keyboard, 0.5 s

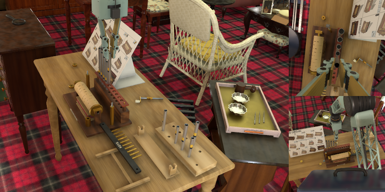R -105 597 1166, 0 100 0, 87 0 49, 14. Camera 1648, 4 57 82, 100 -7 0

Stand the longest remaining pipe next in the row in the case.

> f27 x3
